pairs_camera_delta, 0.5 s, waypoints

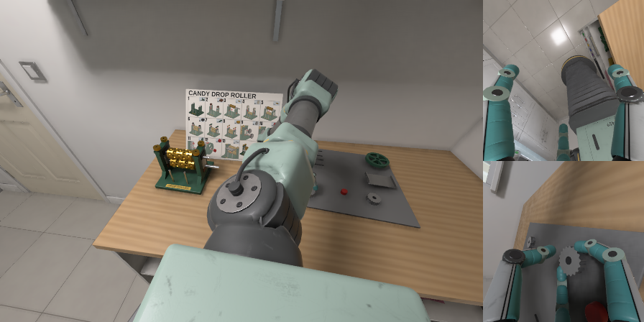R 258 107 699, 69 72 -7, -38 45 81, 38, tips 0 -22 144, 27 12 146, -27 12 146. L -425 126 84, 0 74 67, 18 -66 73, 142, tips 0 82 147, 71 -41 147, -71 -41 147. Base. Head -80 42. Camera 583, 0 -74 -67

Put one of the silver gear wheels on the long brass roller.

R: position x=+0 y=-12 z=-11 grip=-15 thumb thumb_x=+0 thumb_y=+1 thumb_z=-1 index index_x=-12 index_y=-3 index_z=-4 middle middle_x=+12 middle_y=-4 middle_z=-4 | L: position x=+0 y=+1 z=+0 | base forward=+0 left=+0 turn_left=+0.0 | head pan=+0.1 tilt=+0.0
